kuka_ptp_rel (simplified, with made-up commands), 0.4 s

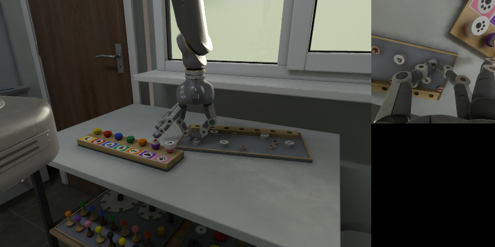R joints 37 48 23 99 -40 45 -111, 592 -183 44, 0 0 -100, -20 98 0, 4, tips 0 -14 177, 30 121 161, 0 14 179, -30 125 157. Torso joints 768. Base. Camera -116 -360 351, 90 27 -35, 28 -96 -2

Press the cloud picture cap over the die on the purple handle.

PTP_REL {A1 0.50, A2 -3.32, A3 1.03, A4 2.34, A5 0.71, A6 1.11, A7 -0.21}
GRIP(0.0)
SET_thumb({thumb_x 0.0, thumb_y 29.5, thumb_z -20.4})
SET_index({index_x 0.0, index_y -12.0, index_z 9.8})
SET_middle({middle_x 0.0, middle_y -50.3, middle_z -34.4})
SET_ring({ring_x 0.0, ring_y -10.1, ring_z 8.4})
